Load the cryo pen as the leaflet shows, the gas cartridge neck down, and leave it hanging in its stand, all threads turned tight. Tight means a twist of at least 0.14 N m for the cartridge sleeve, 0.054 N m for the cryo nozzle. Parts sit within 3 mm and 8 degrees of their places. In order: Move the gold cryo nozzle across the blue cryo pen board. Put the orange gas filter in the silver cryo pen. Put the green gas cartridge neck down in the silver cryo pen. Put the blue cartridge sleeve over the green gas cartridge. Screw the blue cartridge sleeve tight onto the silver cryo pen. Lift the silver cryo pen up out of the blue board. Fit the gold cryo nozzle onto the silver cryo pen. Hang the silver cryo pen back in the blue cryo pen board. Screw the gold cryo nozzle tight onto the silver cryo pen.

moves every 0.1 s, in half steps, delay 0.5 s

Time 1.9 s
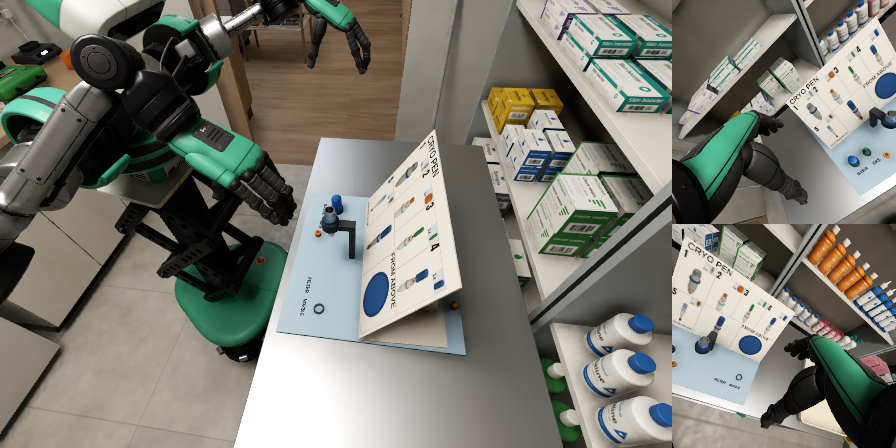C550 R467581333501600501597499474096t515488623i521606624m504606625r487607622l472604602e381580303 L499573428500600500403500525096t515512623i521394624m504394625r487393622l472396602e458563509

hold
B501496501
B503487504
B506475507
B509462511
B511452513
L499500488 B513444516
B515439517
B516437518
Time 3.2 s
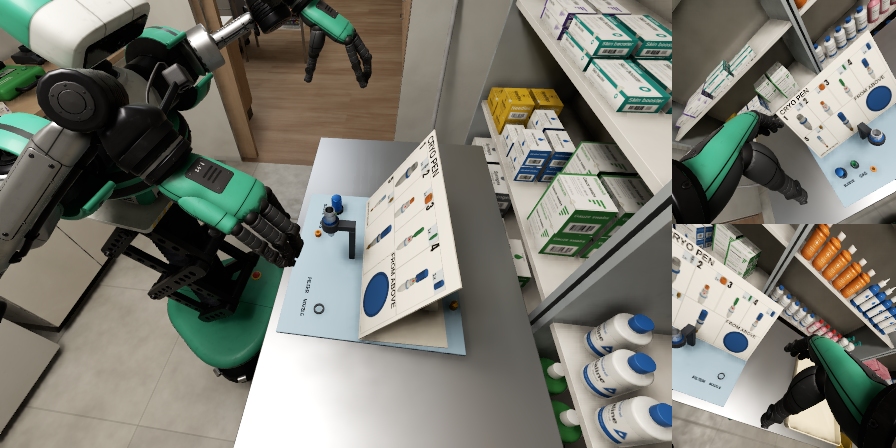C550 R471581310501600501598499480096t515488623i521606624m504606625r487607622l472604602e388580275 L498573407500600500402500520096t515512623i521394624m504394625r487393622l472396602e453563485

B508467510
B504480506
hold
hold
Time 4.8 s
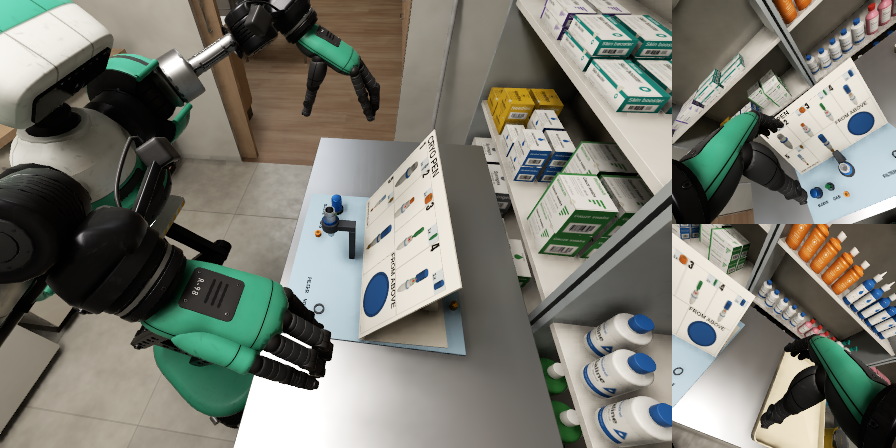C550 R479581282501600501599499487096t515488623i521606624m504606625r487607622l472604602e398580241 L499574380500600500401500513096t515512623i521394624m504394625r487393622l472396602e449563456

Rr502475453l504461454
Rr501496475l501488464
Rr500500493l500500483
Rr500500498
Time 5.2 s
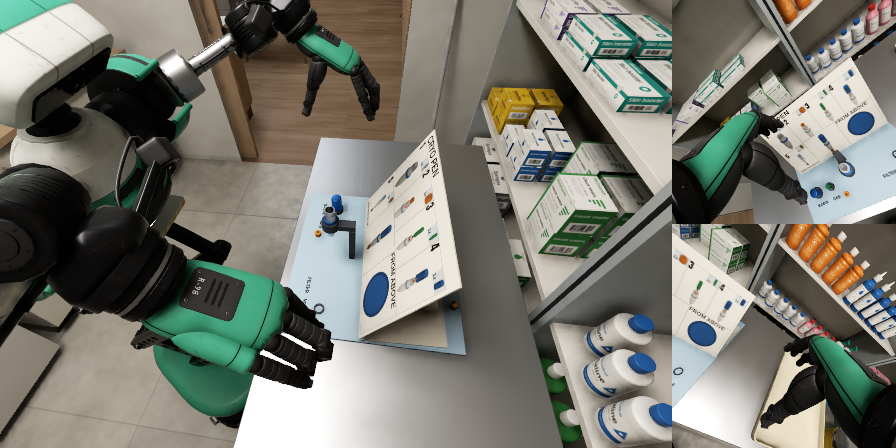C550 R480581282501600501599499487096t515488623i523605624m505606625r488565615l474579609e398580241 L499574380500600500401500513096t515512623i521394624m504394625r487393622l472396602e449563456

Rr500501498l501500496
R500502504502500502500
R499506512508498501500r500500499
R500508520512496503500
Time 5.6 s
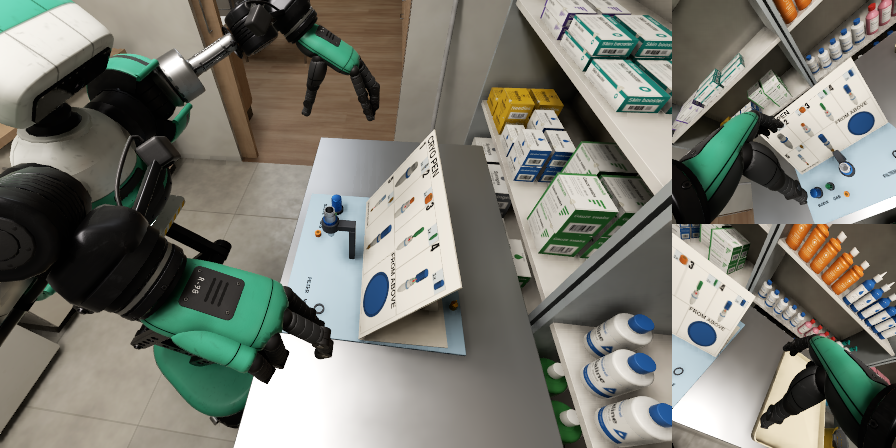C550 R479581282501600501599499487096t515488623i524605624m506606625r490540568l478539563e398580241 L499574380500600500401500513096t515512623i521394624m504394625r487393622l472396602e449563456

R499510526519496504500
R500514534525496505500
R499516540529494509500
R497514547533494510500
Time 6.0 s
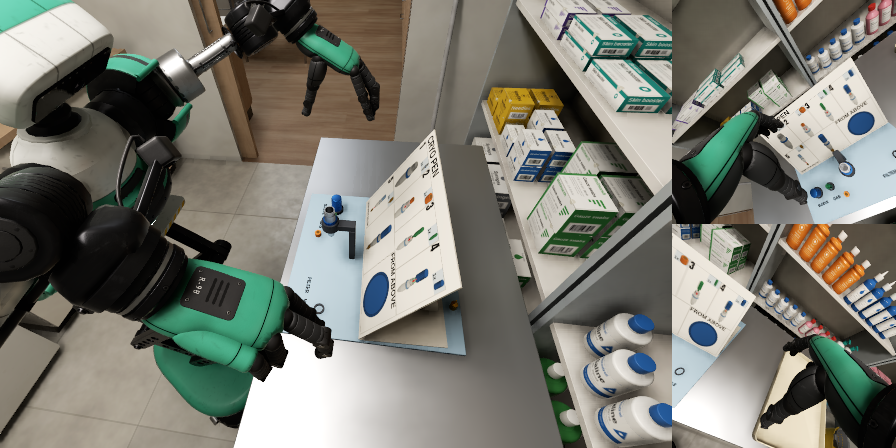C550 R480582283500600503599500487096t515488623i524605624m506606625r490540566l479539559e399580241 L499574380500600500401500513096t515512623i521394624m504394625r487393622l472396602e449563456

R494512553540494512500
R493508559546496513500
R491502561552498516500
R489496564559498519500
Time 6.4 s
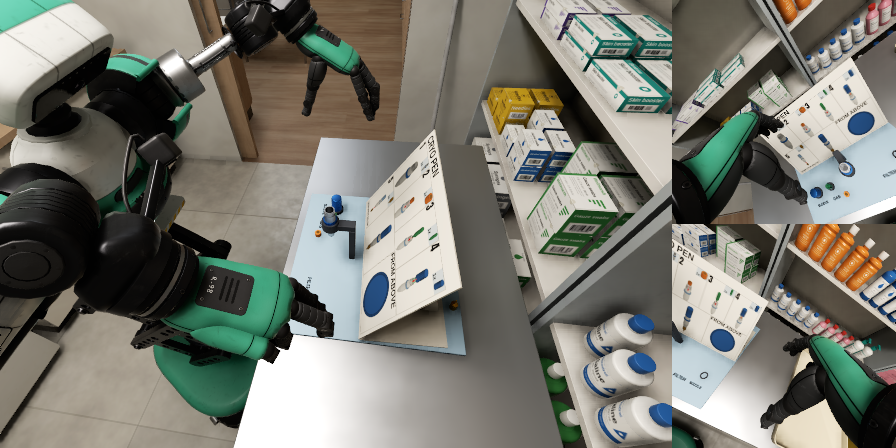C550 R479585290495598519599507491096t515488623i524605624m506606625r490540566l479539559e399582241 L499574380500600500401500513096t515512623i521394624m504394625r487393622l472396602e449563456

R487486564563500525500
R487474560568502528500
R490464553572504532500
R495454543577506535500
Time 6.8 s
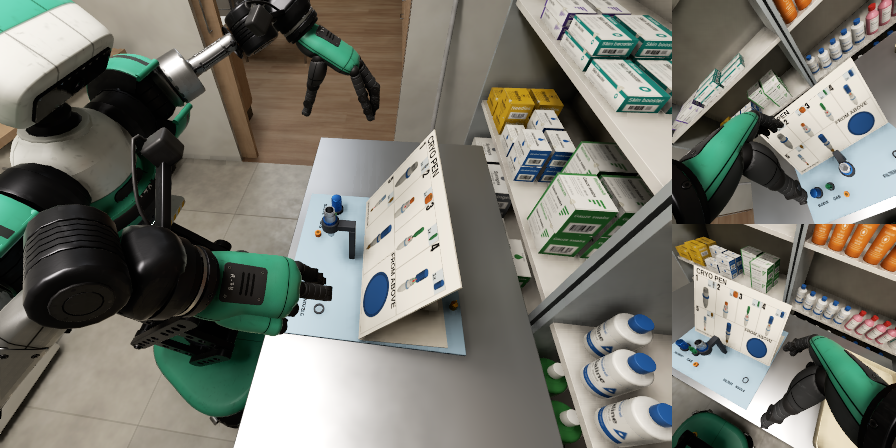C550 R477586304485586549598518498096t515488623i524605624m506606625r490540566l479539559e399585241 L499574380500600500401500513096t515512623i521394624m504394625r487393622l472396602e449563456

R501444530579508541500e494534501
R510436513582510549500e496534502
R519432494585512555500e492534503
R533430472589512558500e488532501
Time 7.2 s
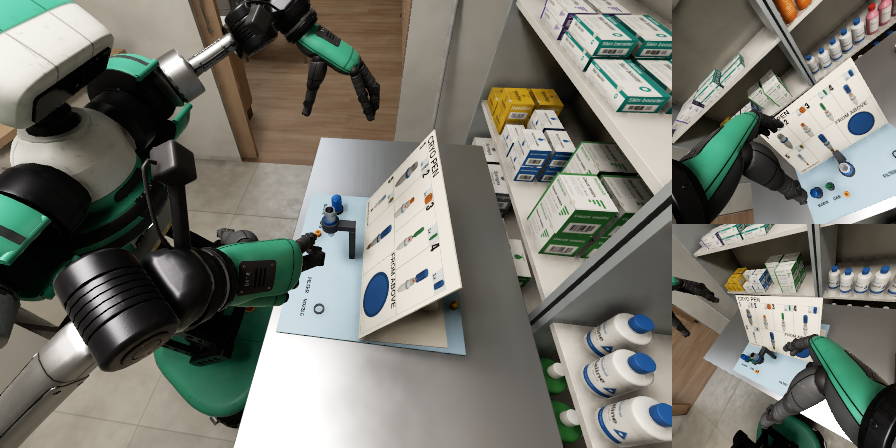C550 R474580318472549583593536510096t515488623i524605624m506606625r490540566l479539559e398590241 L499574380500600500401500513096t515512623i521394624m504394625r487393622l472396602e449563456

R545436451592514562500
R558448427592512568500
R568462408595512572500
R574480391597510573500
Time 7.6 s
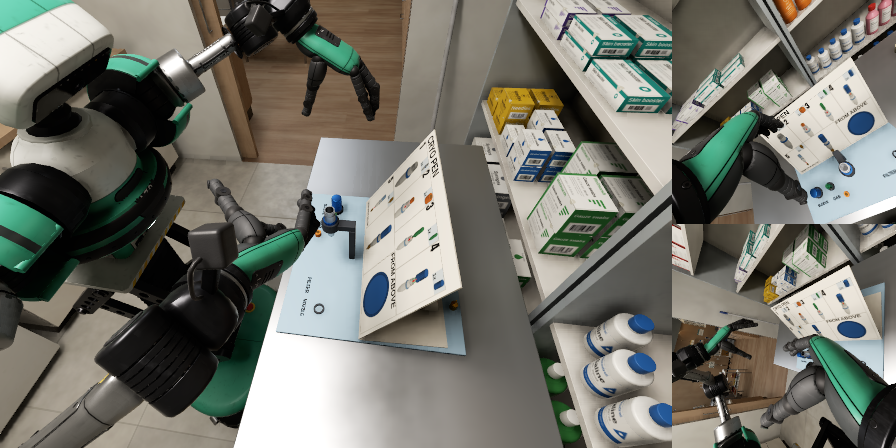C550 R476564321473484595578554531096t515488623i524605624m506606625r490540566l479539559e397597242 L499573380500600500401500513096t515512623i521394624m504394625r487393622l472396602e449563456

R575498379599506573500
R574516373601502573500e482528504
R568532373603498571500e482524504
R559546382603494569500
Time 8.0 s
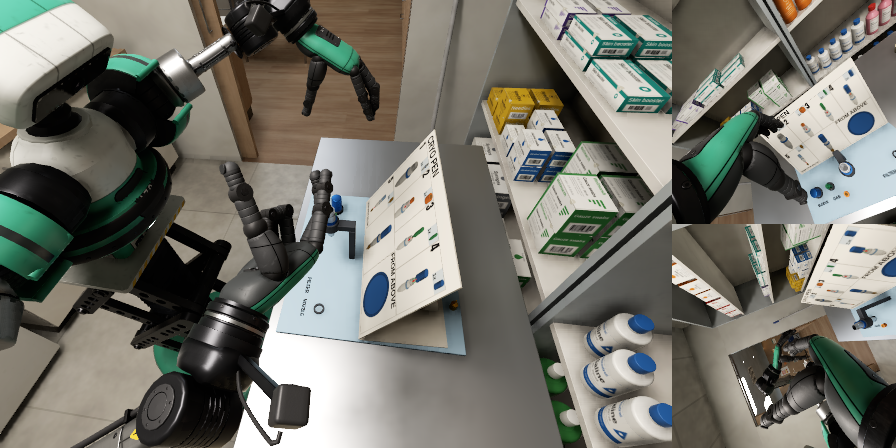C550 R489550306506422563555555563096t515488623i524605624m506606625r490540566l479539559e394603242 L499574380500600500401500513096t515512623i521394624m504394625r487393622l472396602e449563456

R550556396606488566500
R544566410610482562500e493532511
R540576429614476561500e497530512
R539590451622468564500e504530514
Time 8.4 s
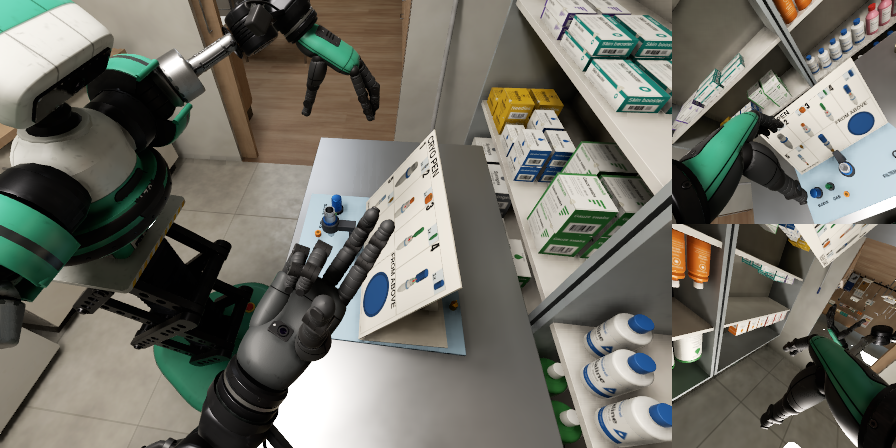C550 R507553277553415500535521591096t515488623i524605624m506606625r490540566l479539559e390609243 L499573380500600500401500513096t515512623i521394624m504394625r487393622l472396602e449563456

R539606475633462569500
R538616500635460571500
R533612520627464568500e526524519
R526604531616470565500e530516519
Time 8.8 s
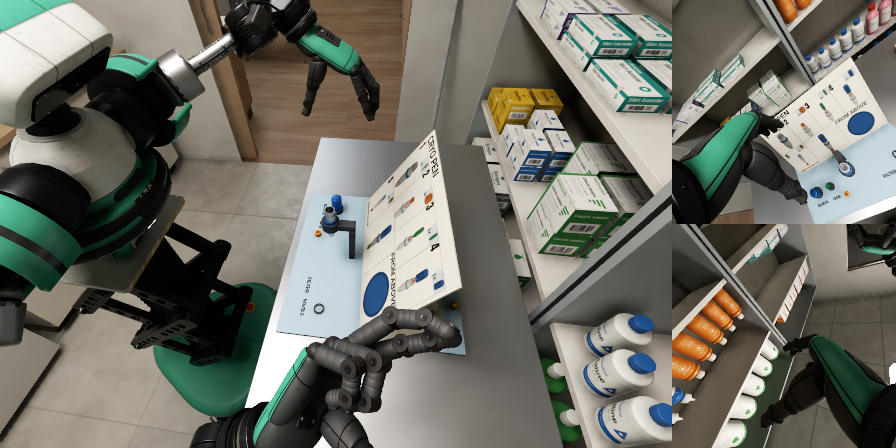C550 R518569257586468460526461588096t515488623i524605624m506606625r490540566l479539559e389614245 L499574380500600500401500513096t515512623i521394624m504394625r487393622l472396602e449563456

R521594538606476564500e532508514
R515580541596482563500e534500512
R509574541588486562500e533498510
R505560540582492561500e531492510
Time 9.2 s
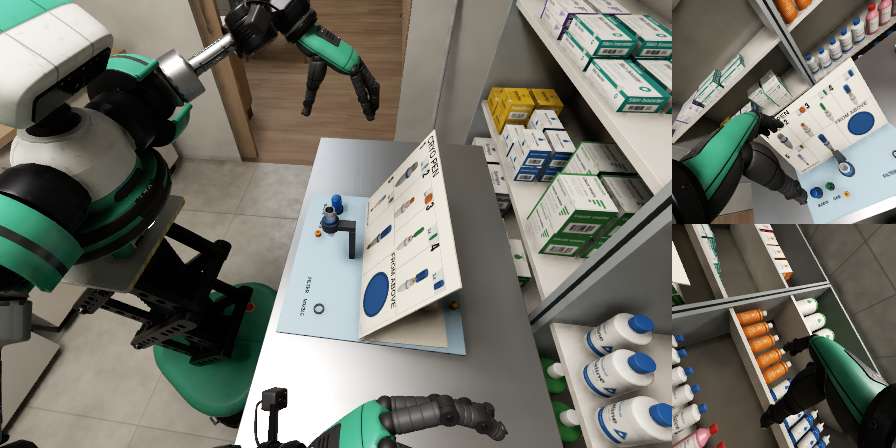C550 R526595257590543493543417535096t515488623i524605624m506606625r490540566l479539559e392619248 L499573380500600500401500513096t515512623i521394624m504394625r487393622l472396602e449563456

R502554538576496562500e531492510
R500544534567498561500e531490510
R498540532561500559500e529490509
R497530529557502556500e527488509
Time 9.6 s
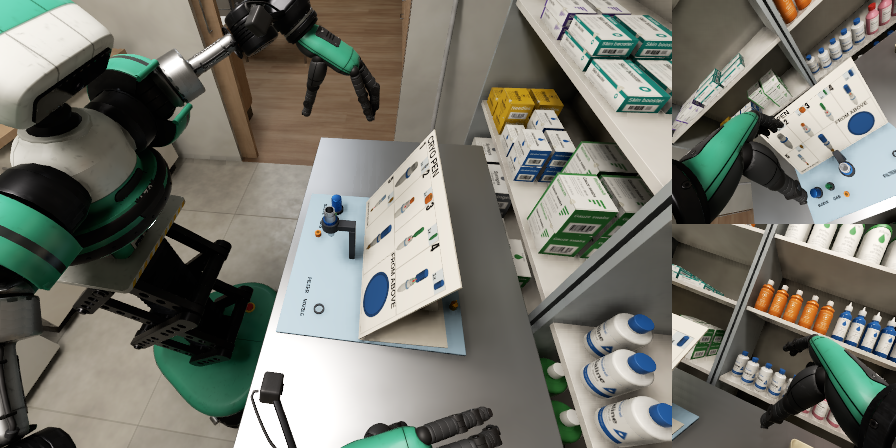C550 R528614268560566546578438487096t515488623i524605624m506606625r490540566l479539559e399620251 L499573380500600500401500513096t515512623i521394624m504394625r487393622l472396602e449563456

R495526527550504553500e525488509
R495520525544506551500e523488509
R494516521540506548500e523490507
R494514519535506544500e521490508
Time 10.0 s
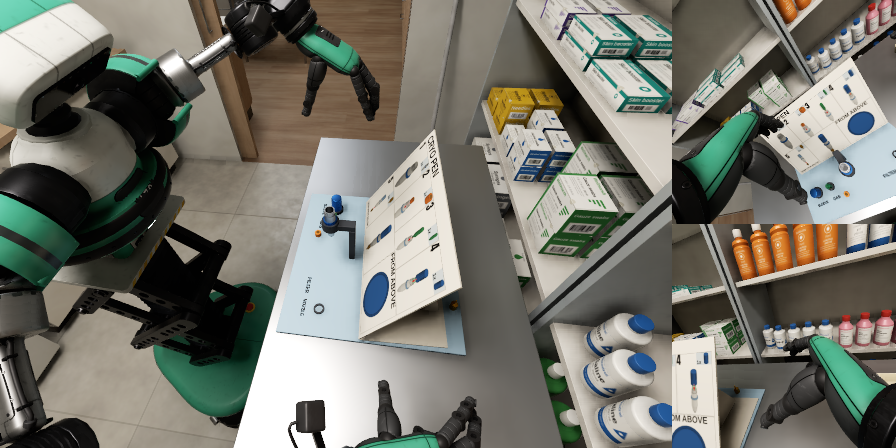C550 R526624276531554578595490470096t515488623i524605624m506606625r490540566l479539559e406619253 L499574380500600500401500513096t515512623i521394624m504394625r487393622l472396602e449563456

R494512517529504541500e519490506
R494508515524504537500e517490506
R493508511522504532500e513492507
R495504509517504526500
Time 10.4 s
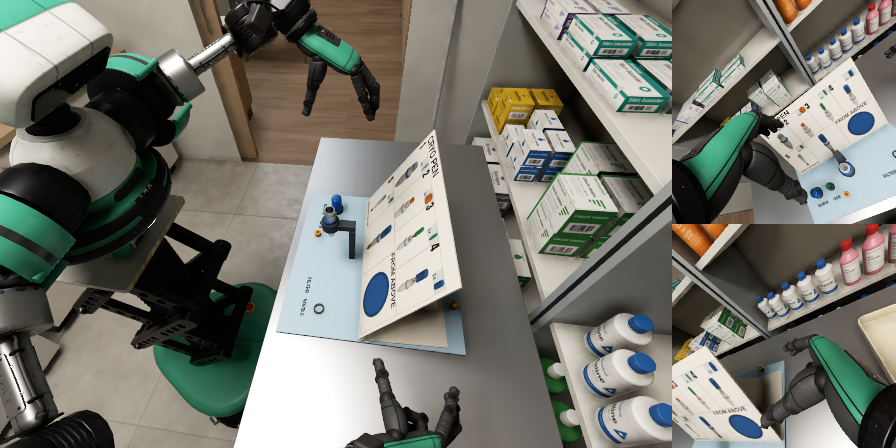C550 R525627282517534592588536470096t515488623i524605624m506606625r490540566l479539559e411616255 L499574380500600500401500513096t515512623i521394624m504394625r487393622l472396602e449563456

R495502507513504523500
R497504506510504519500
R498502504508502513500
hold
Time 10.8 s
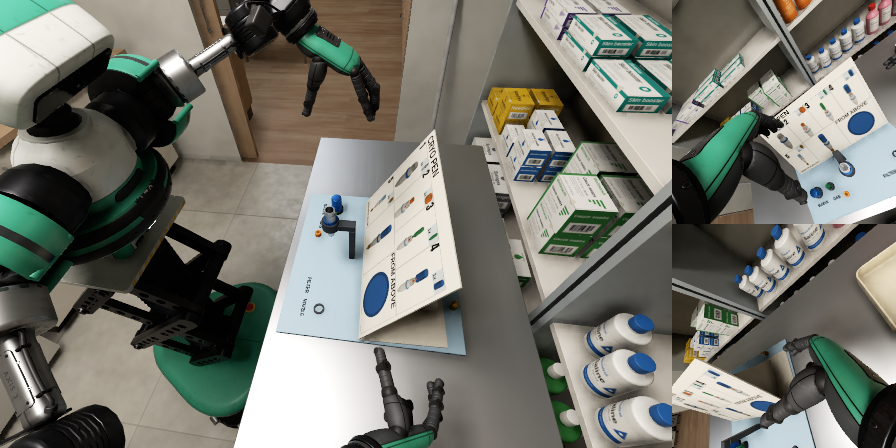C550 R523629285513520597573564477096t515488623i524605624m506606625r490540566l479539559e414615256 L499573380500600500401500513096t515512623i521394624m504394625r487393622l472396602e449563456

R498498500
R498498500500500500500
hold
hold
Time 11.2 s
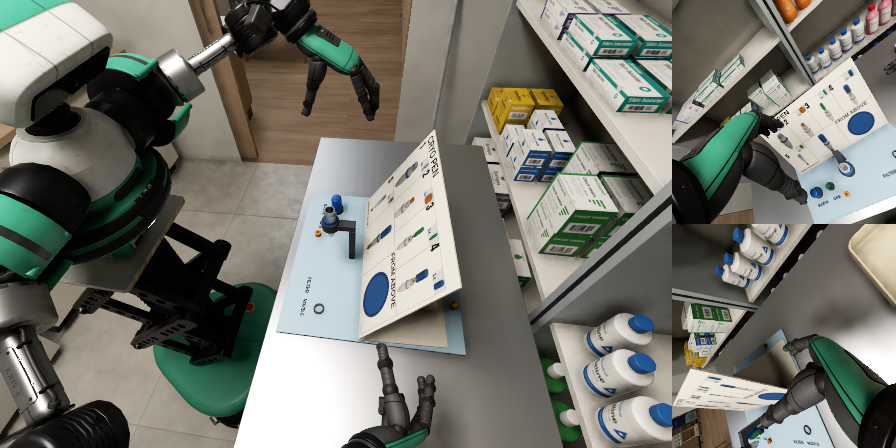C550 R523630286513514598563575480096t515488623i524605624m506606625r490540566l479539559e416614257 L499574380500600500401500513096t515512623i521394624m504394625r487393622l472396602e449563456

hold
Ri499501500m500495500
Ri496501500m499471496
Ri493500500m499446477
Ri493499500m500446460
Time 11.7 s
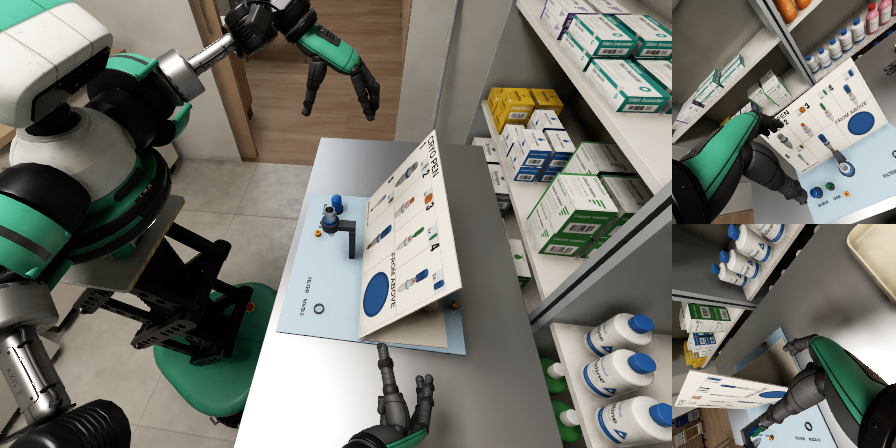C550 R523630286513514598562576481096t515488623i524605624m506606625r490540566l479539559e416614257 L499574380500600500401500513096t515512623i521394624m504394625r487393622l472396602e449563456

Rm501467455
hold
hold
Rm500499496
Rm500500498
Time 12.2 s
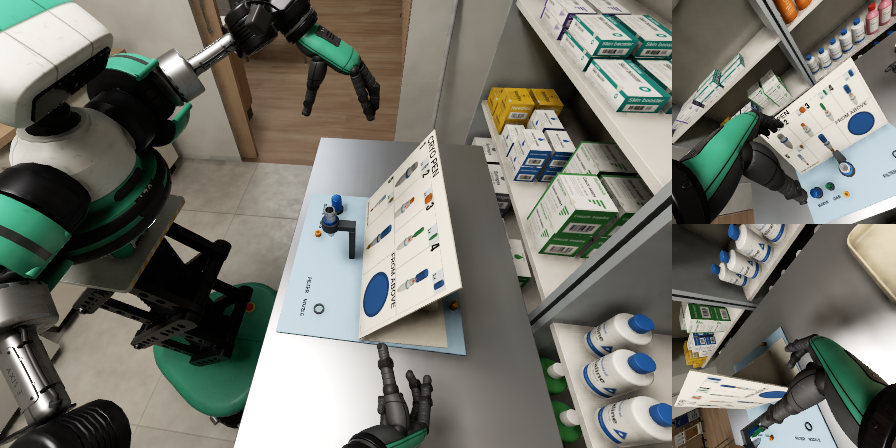C550 R523630286513514598562576481077t515488623i518605624m505555605r490540566l479539559e416614257 L499574380500600500401500513096t515512623i521394624m504394625r487393622l472396602e449563456

R498498498 B500500501
R495498493500502500500 B500499503
R492500487 B500499506
R490500481500504500500 B499499509
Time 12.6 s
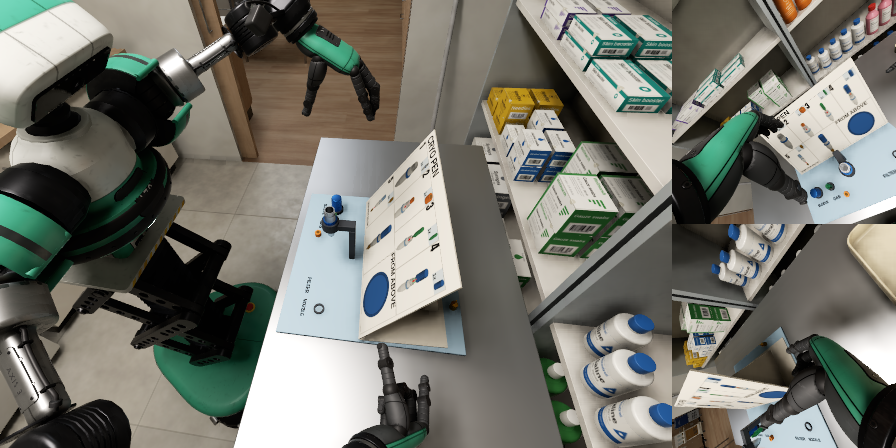C550 R523630286513514598562576481072t515488623i516605624m506543575r490540566l479539559e416614257 L499574380500600500401500513096t515512623i521394624m504394625r487393622l472396602e449563456

R488500479500504500500 B499499511
R484498478500506500500 B499498514
R481498470500506500500 B500498516
R481500465500506500500 B499498518
R479498461500508500500 B499498519
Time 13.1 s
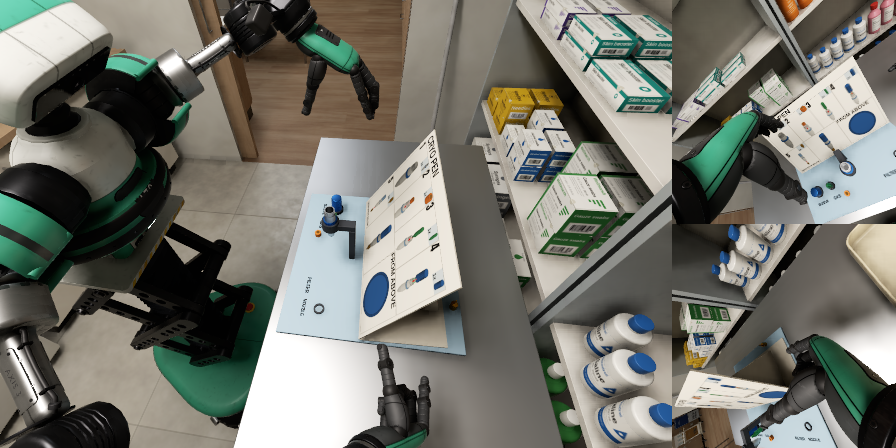C550 R523630286514514598562576481072t515488623i516605624m506544574r490540566l479539559e416614256 L499574382500600500401500511096t515512623i521394624m504394625r487393622l472396602e447563457

R478498461500508500500 B499498521
R474496459500508500500 B499498522
R475500459500510500500 B499497523
R474500454500510500500 B499497524
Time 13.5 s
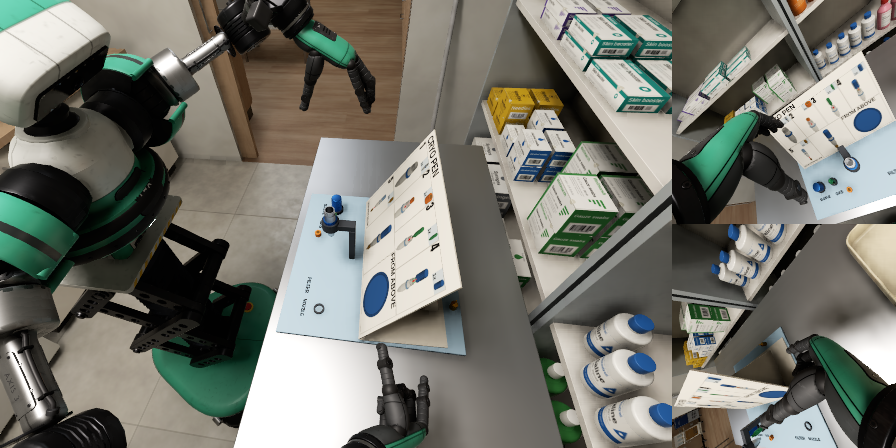C550 R523630286513514598562576481072t515488623i516605624m506544574r490540566l479539559e415614254 L498574387500600500400500507096t515512623i521394624m504394625r487393622l472396602e443563459

R472500454500508500500e462486472 B499497524
R473498455500508500500 B498497524
R474498457500510500500 B499497524
R475498456500510498500 B499497523
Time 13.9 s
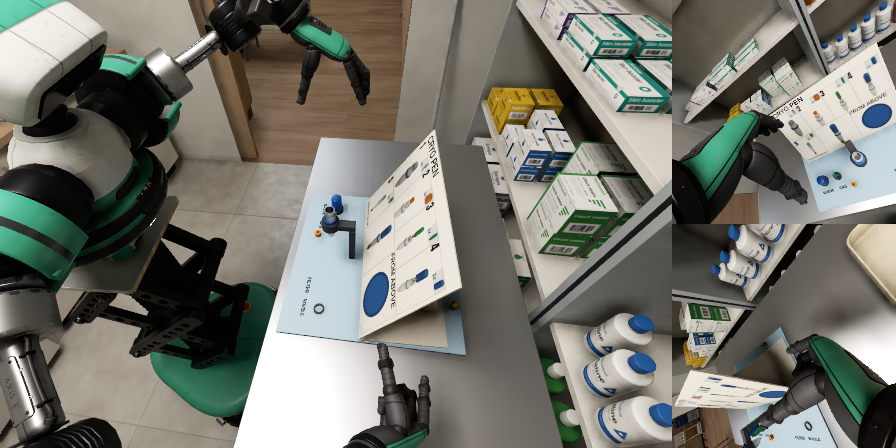C550 R523630286514514598562576480072t515488623i516605624m506544574r490540566l479539559e415613251 L496574394500600500400500500096t515512623i521394624m504394625r487393622l472396602e436563463

R477498458500508500500 B499498522
R480500460500508500500 B499498521
R478498465500508500500 B499498520
R480498467500506500500 B499498518
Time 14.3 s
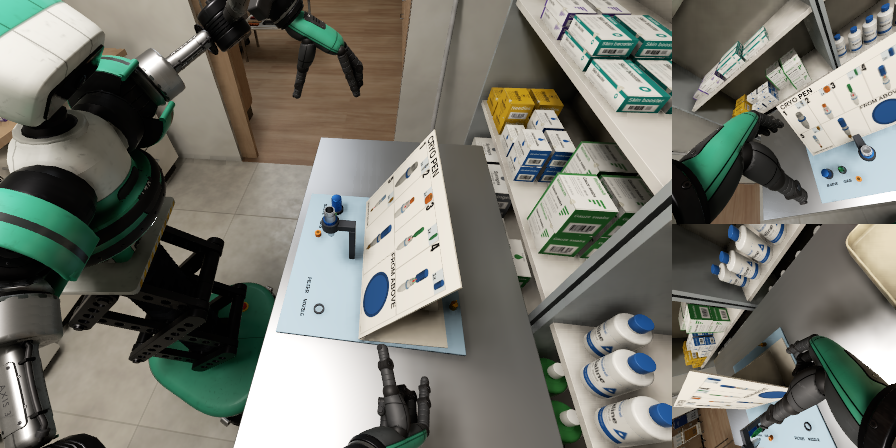C550 R522630286514514598562576481072t515488623i516605624m506544574r490540566l479539559e415610247 L493574402500600500400500493096t515512623i521394624m504394625r487393622l472396602e428563466

R482500471500504500500 B499498516
R486498475500504500500 B499498513
R489500480500504500500 B499498511
R491498484500504500500 B500499509
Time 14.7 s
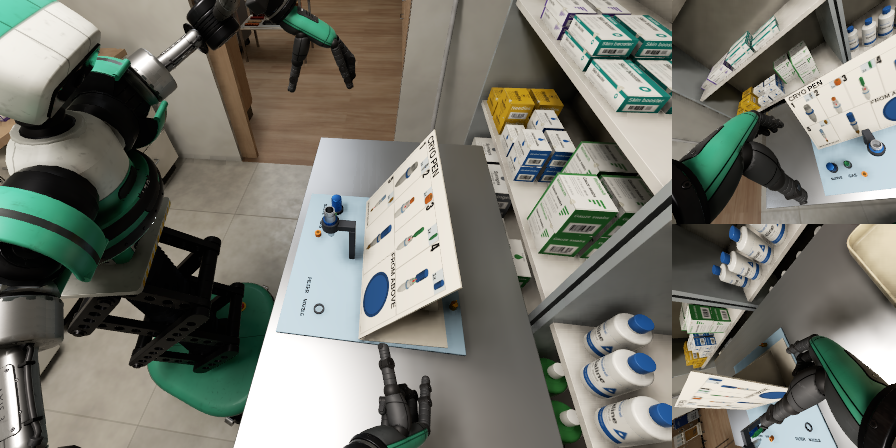C550 R523630286514514598562576480072t515488623i516605624m506544574r490540566l479539559e414607244 L490574408500600500401500487096t515512623i521394624m504394625r487393622l472396602e422563468

R494500491 B500500506
R497500493 B500500503
R498500498
hold
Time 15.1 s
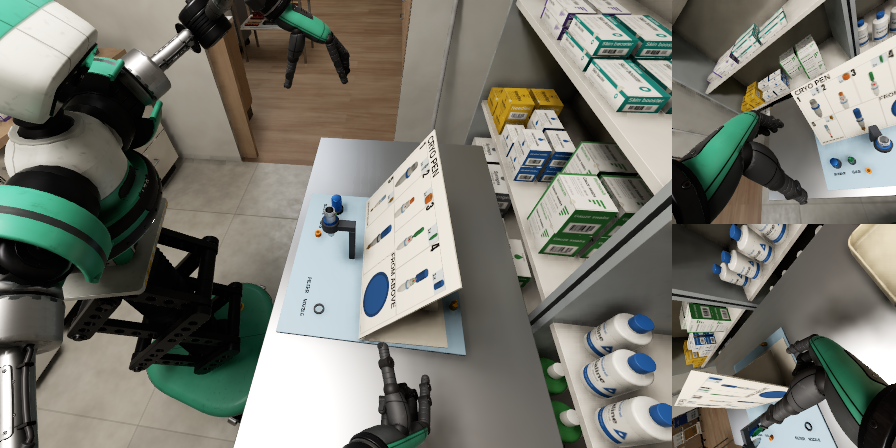C550 R523630286513514598562576481072t515488623i516605624m506544574r490540566l479539559e415604243 L487574412500600500401500483096t515512623i521394624m504394625r487393622l472396602e417563470

hold
hold
hold
R502502502496498497500t500502501i499498501
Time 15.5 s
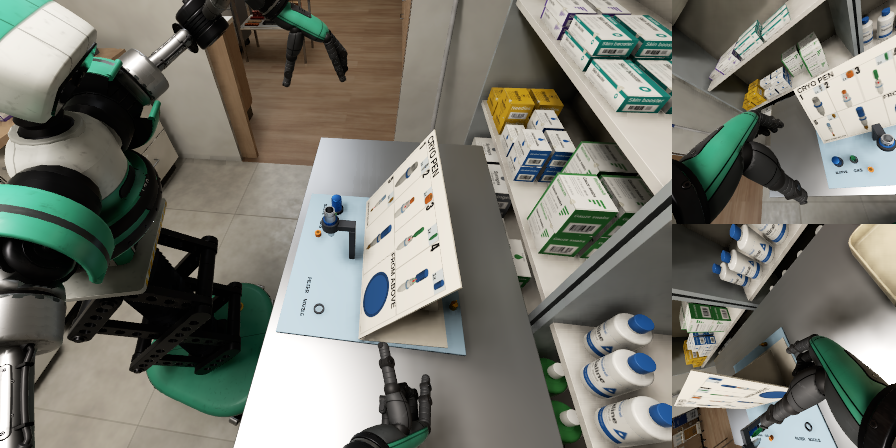C550 R523630287513514598562576481072t515488623i516605624m506544574r490540566l479539559e415603242 L487574414500600500402500482096t515512623i521394624m504394625r487393622l472396602e416563470

R502504502493496493500t500507501i499493501
R504508503488494487500t500512501i499489501
R507512504482490480500t500514501i500487501
R511516506478486475500i500487500
R511518508475482473500i500488500
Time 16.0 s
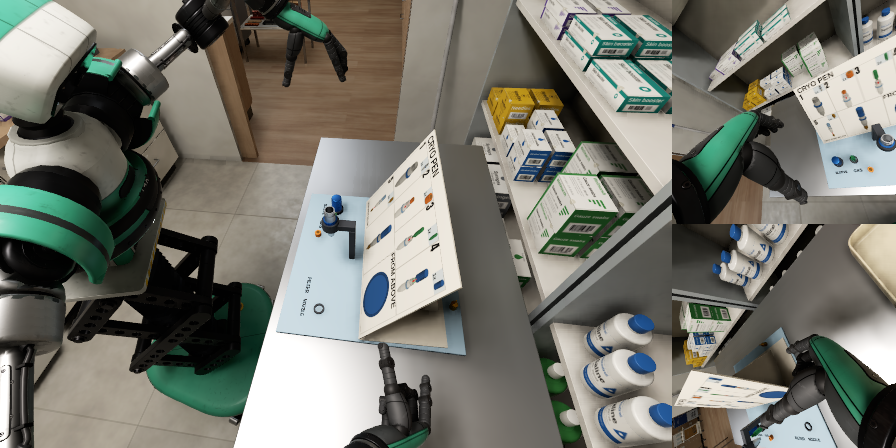C550 R523630286513514598562576481072t515488623i516605624m506544574r490540566l479539559e415603242 L487574414500600500402500482096t515512623i521394624m504394625r487393622l472396602e416563470

R510520510475480473500t500503498i500489500
R511520508475478471500t500507499i500488500
R511522508477476471500t500511500i500488500
R513520509477474471500t500511500i500488500
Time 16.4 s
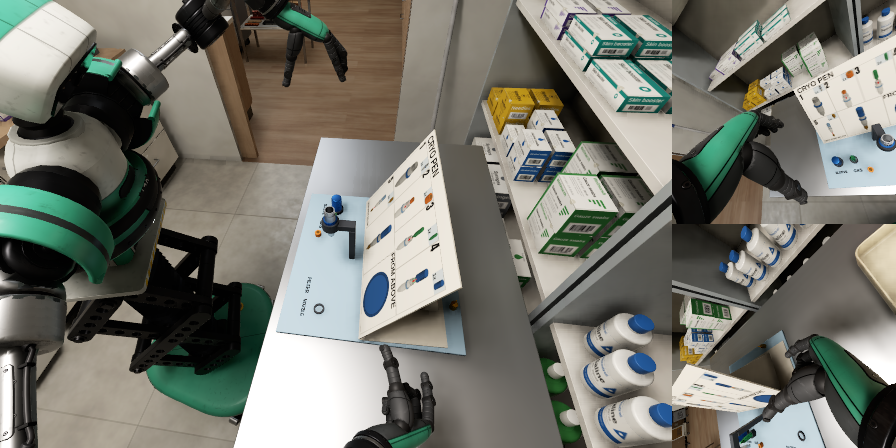C550 R524632287509523597572566478052t515501626i515592625m506544574r490540566l479539559e416605243 L487573414500600500402500482096t515512623i521394624m504394625r487393622l472396602e416563470

R513520509479472473500t500511500i500495500
R510522510479470473500t500510500i500495500
R510522510481468474500t500510500
R512522511483468474500t500501500i500494499
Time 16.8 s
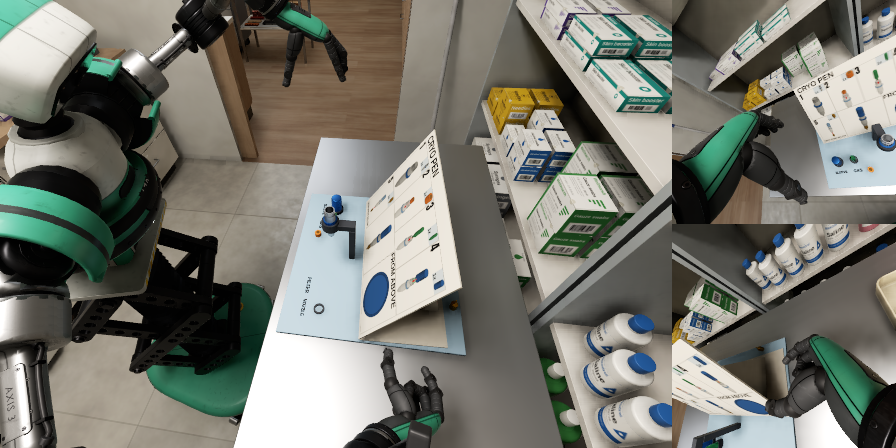C550 R526637289500538592587545481037t515508624i515577626m506544574r490540566l479539559e419609246 L487574414500600500402500482096t515512623i521394624m504394625r487393622l472396602e416563470

R512522511485466475500t501511497i502486496m500500498r500501498l500500498
R510522512484464476500t500503500i499500500m500500501r500501500l500500501
R510518510486466479500t500508499i500496499m500500499r500500499l501500500
R509516508489470482500t499497501i499508502m500500501r500500501l500500501
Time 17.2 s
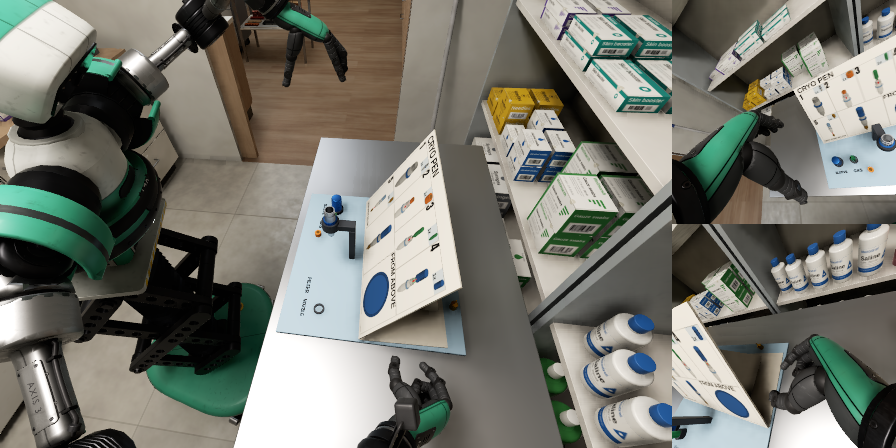C550 R528642290491553584597525496020t515521624i515569626m506544574r490540566l479539559e425614251 L487574414500600500402500482096t515512623i521394624m504394625r487393622l472396602e416563470

R505512507493478486500t500498501
R501506504495486493500t500497501r500500501
R502502502496494497500
R500500500498498498500
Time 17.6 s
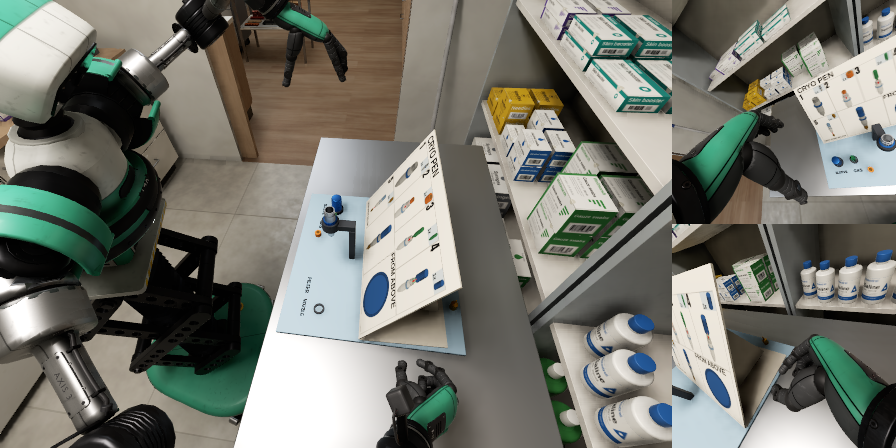C550 R530647292481564574598508519009t516528624i516561624m506544574r490541565l478539559e433617259 L487574414500600500402500482096t515512623i521394624m504394625r487393622l472396602e416563470

R500500500
hold
hold
hold
